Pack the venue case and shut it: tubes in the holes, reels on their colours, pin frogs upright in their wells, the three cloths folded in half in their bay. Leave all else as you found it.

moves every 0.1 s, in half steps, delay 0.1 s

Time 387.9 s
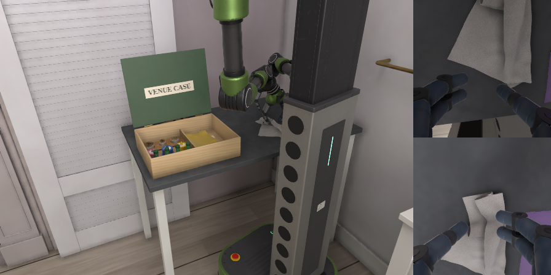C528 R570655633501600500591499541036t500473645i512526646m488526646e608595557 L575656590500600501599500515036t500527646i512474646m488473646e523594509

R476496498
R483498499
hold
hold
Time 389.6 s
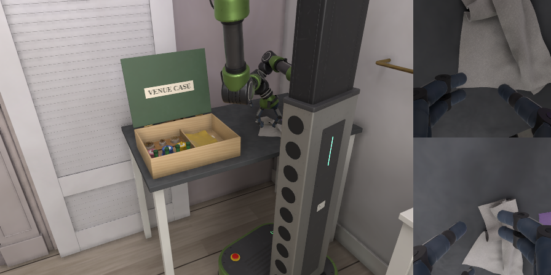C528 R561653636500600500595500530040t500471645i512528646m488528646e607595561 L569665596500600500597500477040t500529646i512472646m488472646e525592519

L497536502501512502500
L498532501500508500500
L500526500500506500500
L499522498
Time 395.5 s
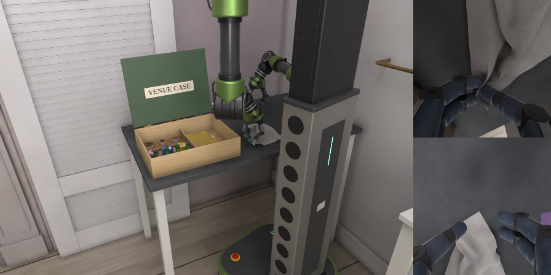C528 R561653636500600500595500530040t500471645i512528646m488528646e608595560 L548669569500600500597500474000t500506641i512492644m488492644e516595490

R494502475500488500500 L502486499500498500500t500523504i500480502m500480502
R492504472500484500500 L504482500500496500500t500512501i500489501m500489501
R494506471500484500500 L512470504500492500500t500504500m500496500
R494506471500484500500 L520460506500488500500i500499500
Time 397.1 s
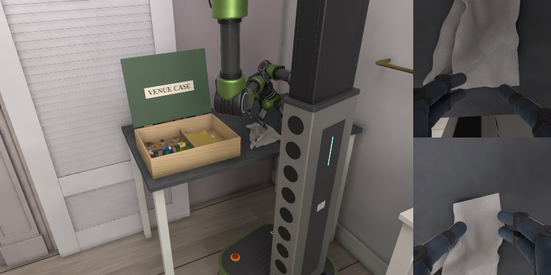C528 R558662621500600500580500560040t500471645i512528646m488528646e611595555 L571659583500600500596500529040t500529645i512472646m488472647e518595499

L536514518502474499500
L526520512500480500500
R501500497 L518520506500488500500
L511514503500492500500
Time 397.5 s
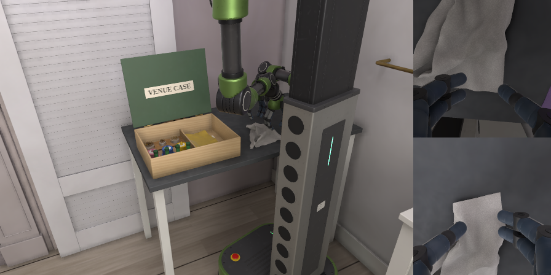C528 R558663620500600500580500560040t500471645i512528646m488528646e611595555 L578662586500600500590500543040t500529645i512472646m488472647e521595503

L504508500
hold
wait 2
R501502497t500503500i500497500m500497500 L501502497t500497500i500503500m500503500
R501504497t500505499i500496500 L502506499t500495499i500504499m500504499
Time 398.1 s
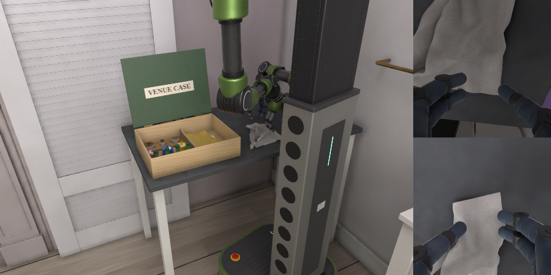C528 R558663620500600500580500560040t500471645i512528646m488528646e611595555 L578663587500600500589500545040t500529645i512472646m488472647e521595504

R502512496501498502500t500502500i500498500 L502512499t500497500i500503500m500502500
R503516498499498503500t500506498i500495499m500495499 L502518499t500493498i500505499m500505499
R505524497t500499500i500500501m500500501 L502524499t500501500i500499500m500499500
R507526496498498504500t500499501 L502530499i500499501m500500501
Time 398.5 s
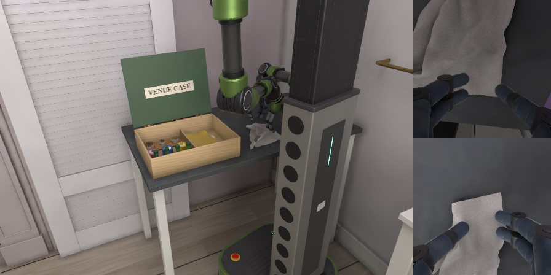C528 R558665620499600500580501561032t500475645i512525646m488525646e611595555 L579665587500600500589500545032t500525645i512476646m488475646e522595505

R506528494i500502500 L502530499t500503501
R506526494499496503500 L502528499
R504524495498496501500 L502524499502498499500
R505522497m500500499 L502522499
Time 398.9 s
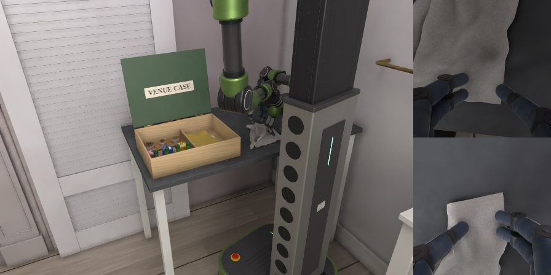C528 R559670619497600499579503561034t500474646i512525646m488525647e610595555 L579670587500600500589500545034t500526645i512474647m488475647e522595506

R505516497498498501500 L501518497
R505514497 L501514497
R502508496 L501510497
R501506497
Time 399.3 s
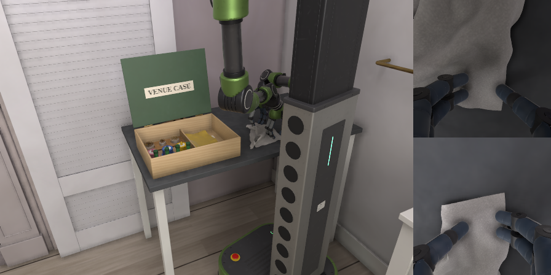C528 R560673619497600498578504563034t500474646i512525646m488525646e610595556 L579674587500600500589499546034t500526645i512474647m488475647e523595506

L501504497
Rm500500501 Lm500500499
hold
Ri500499501 Li500501500
hold
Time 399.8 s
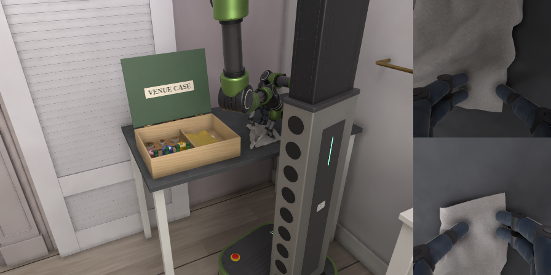C528 R560674619497600498578504563034t500474646i512525647m488525647e610595556 L579674587500600500589500546034t500526645i512474647m488475646e523595507

R501502497t500505499i500497500m500496500 Lt500497501i500505500m500503501
R500502496t500506500i500489500m500490500 Lt500490500i500511500m500510500
R497502495m500495500 L498502497t500489497i500510498m500508498
R495502491t500505500i500494500m500499500 L495504496t500476490i500519494m500518494
R493502492t500505500i500496499 L494504494t500470484i500525489m500523490
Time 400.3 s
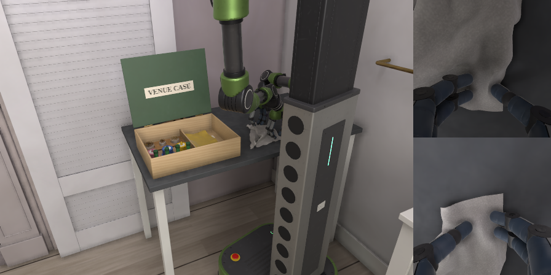C528 R560674619497600498578504563023t500479646i512517647m488523647e610595556 L579674587500600500589500546018t500517644i512482646m488483645e523595507

R492502491t500506498i500495498m500492498 L495500496
Rt500516493i500486495m500481495 L495498496t500487494i500513495m500513495
R495502491t500524487i500480491m500474491 L495498496t500491497i500510497m500510497
R495500491 Lt500493498i500508498m500508498
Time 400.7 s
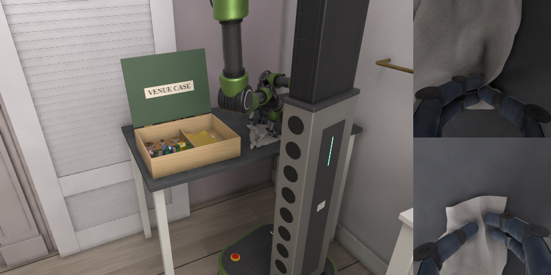C528 R559674618497600498578504563002t500491642i512508644m488513645e610595556 L578675587500600500589499546000t500504639i512493642m488492642e522595506

Rt500510496i500490497m500490497 L498500497t500495499i500506498m500507498
Rt500505499i500494499m500495499 Lt500498500i500504499m500504499
Rt500502501i500496500m500497500 Lt500501502i500502500m500502500
Rt500501501i500498500m500498500 Lt500503503i500500501m500500501
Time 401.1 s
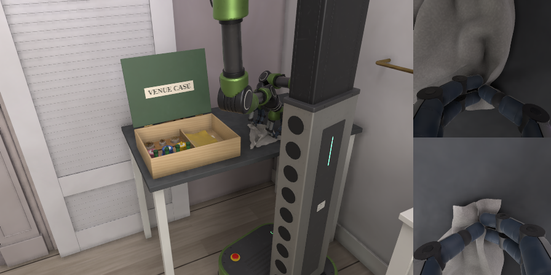C528 R558674617497600498578504563000t500494641i512506644m488508644e610595556 L578675586500600500589499546000t500504640i512492644m488492644e522595506

Rt500499501i500499500m500500501 Lt500504503i500499501m500499501
Rt500498502m500501501
Rt500497502i500500501 Lt500503502i500498501
Ri500501501m500501501 Lm500498501
Rt500498501 Lt500503501i500498501
Rm500501501 Lt500503501i500498501
Rt500498501 Lm500498501
Rt500498501i500501501m500501500 Lt500502501i500498501
hold
Rt500501500i500499500m500499500 Lt500499500i500500501m500500501
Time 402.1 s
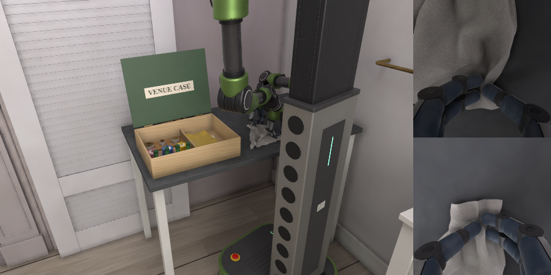C528 R558674617497600498578504563001t500490644i512507646m488510646e610595555 L578674586500600500589499546001t500510644i512491645m488491645e522595506

Rt500510495i500491496m500491496 Lt500490495i500507497m500508497
Rt500520489i500483492m500483492 Lt500480489i500515493m500515493
Rt500525485i500480489m500479490 Lt500476485i500520489m500520489
Rm500481490
Rt500523486 Lm500519490
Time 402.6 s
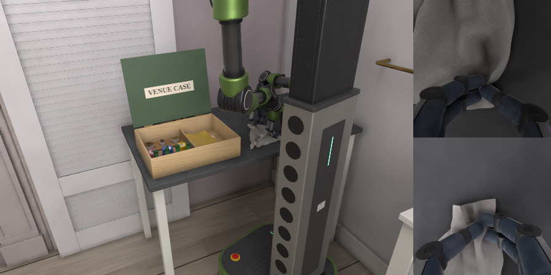C528 R558674617497600498578504563000t500494642i512504645m488507644e610595555 L578675586500600500589499546000t500505642i512494644m488493645e522595506

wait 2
R499496498 L499496498
R499492498500502500500 L498492497i500517491
R497484499502504499500 L497484495
R497476499502506499500 L499476494500498500500
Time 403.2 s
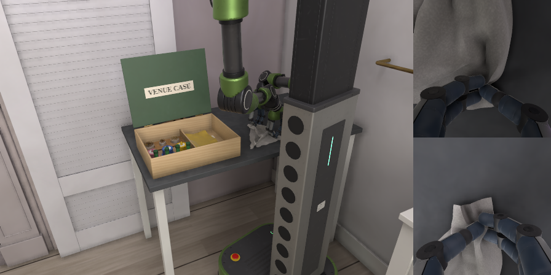C528 R558674618497600498578504563000t500494642i512504645m488507644e610595555 L578674586500600500589499546000t500505642i512495644m488493645e522595505

R496468500503510498500 L499468494500496500500
R496466500503510498500 L498464492500494500500
R496464500502512496500 L495464491
R497466499501510497500 L495466491501496502500
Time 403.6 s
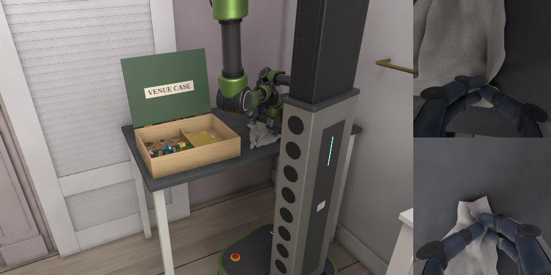C528 R558669618498600499581502559000t500494642i512504645m488507644e611594554 L577670586501600500588499547000t500505642i512495644m488493645e521595503

R498470501501510497500 L496470493501496502500
R498476501 L500476496
R498482501502504499500 L500484496
L501490497
